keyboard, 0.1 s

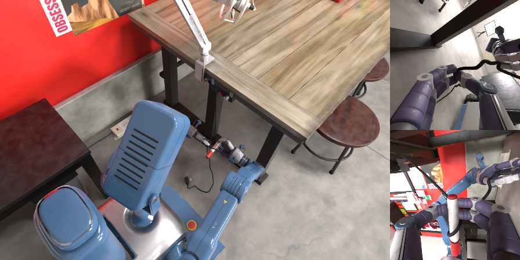R 151 1096 715, -79 -16 59, -16 99 6, 11, tips 0 -17 131, 12 11 130, -12 10 130. L 115 1237 790, 80 34 -49, -1 -81 -58, 0, tips 0 8 145, 12 -5 147, -12 0 146. Camera 1491, 3 81 58, 100 -3 0

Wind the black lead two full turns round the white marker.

R> x11
